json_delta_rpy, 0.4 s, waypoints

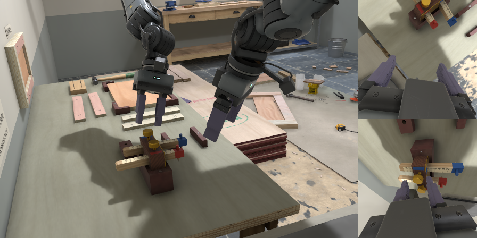R 302 19 145, 29 37 -88, -95 -2 -32, 40. L 184 213 190, 25 -25 -93, -71 -71 0, 94. Base. Camera 445 822 482, -25 -89 -38, -95 29 -6

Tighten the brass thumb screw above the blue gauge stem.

{"right": {"position": {"x": 6.4, "y": 9.4, "z": 5.6}, "rotation": {"roll": -18.2, "pitch": 6.2, "yaw": 30.9}}, "left": {"position": {"x": -0.6, "y": -0.2, "z": 0.0}}}
